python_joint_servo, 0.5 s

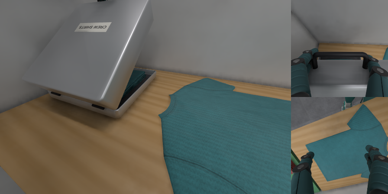R joints 86 69 -48 114 105 -107 -22, 383 -215 306, 0 0 -100, 0 100 0, 126, tips 0 -75 146, 12 74 147, -12 74 147. L joints 72 90 -49 75 -101 65 -68, 587 583 348, 64 20 -74, 27 -96 -3, 122, tips 0 75 145, 12 -61 148, -12 -67 146. Torso joints 488. Base. Head 40 33. Camera 177 58 265, 64 54 -55, 64 -77 0
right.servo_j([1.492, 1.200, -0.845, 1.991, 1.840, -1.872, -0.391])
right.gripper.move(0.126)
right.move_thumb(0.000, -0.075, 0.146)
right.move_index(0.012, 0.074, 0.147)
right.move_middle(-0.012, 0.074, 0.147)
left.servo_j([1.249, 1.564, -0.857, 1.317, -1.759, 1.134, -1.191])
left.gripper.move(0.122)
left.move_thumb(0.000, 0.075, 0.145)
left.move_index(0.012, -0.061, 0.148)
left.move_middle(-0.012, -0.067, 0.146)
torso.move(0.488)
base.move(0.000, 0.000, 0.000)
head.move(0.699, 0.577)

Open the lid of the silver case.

right.servo_j([1.492, 1.203, -0.843, 1.994, 1.841, -1.871, -0.391])
left.servo_j([1.345, 1.396, -0.871, 1.183, -1.815, 1.162, -1.266])
left.gripper.move(0.106)
left.move_thumb(0.000, 0.042, 0.152)
left.move_index(0.012, -0.037, 0.150)
left.move_middle(-0.012, -0.032, 0.150)
base.move(0.003, -0.017, 0.087)
head.move(0.698, 0.577)
